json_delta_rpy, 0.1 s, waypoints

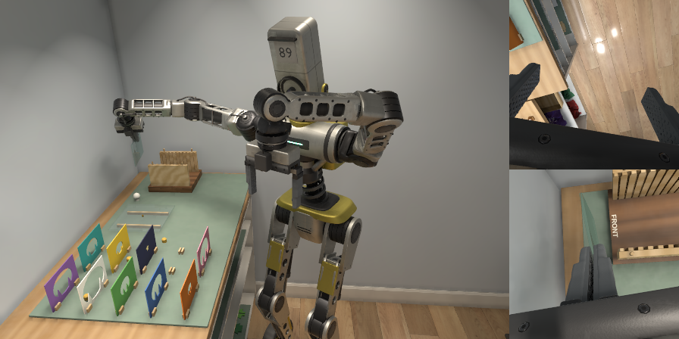R 155 -795 271, -45 -34 -83, -61 79 0, 2. L 500 196 431, 0 0 -100, 0 100 0, 110. Base. Camera 1152 668 860, -71 -57 -41, -61 79 -4

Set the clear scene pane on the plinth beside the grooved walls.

{"right": {"position": {"x": -1.5, "y": -0.5, "z": 0.3}, "rotation": {"roll": 0.0, "pitch": -0.1, "yaw": 0.2}, "grip": 0.00}, "left": {"position": {"x": -0.4, "y": 0.7, "z": 0.0}}, "base": {"forward": -5.7, "left": 0.0, "turn_left": -3.9}}
